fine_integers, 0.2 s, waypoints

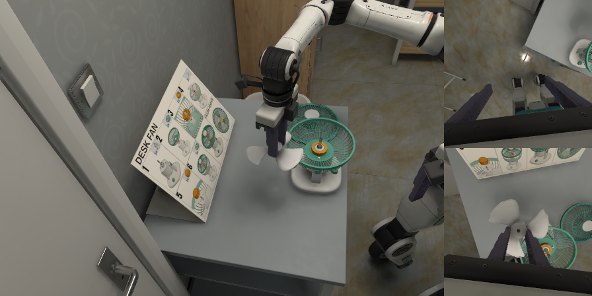R 505 -276 217, 1 0 -100, -77 -63 -1, 36. L 361 94 326, 0 0 -100, 0 -100 0, 128. Base. Camera 754 259 926, -13 -63 -76, -94 33 -12
50489,-27599,21662,-28340,13418,-149,3604,36083,9383,32615,31394,-11,-27,12800,0,0,0

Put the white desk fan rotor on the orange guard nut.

43224,-27866,21356,-28965,12197,8,0,36092,9353,32589,31404,-11,-7,12800,37,34,-2
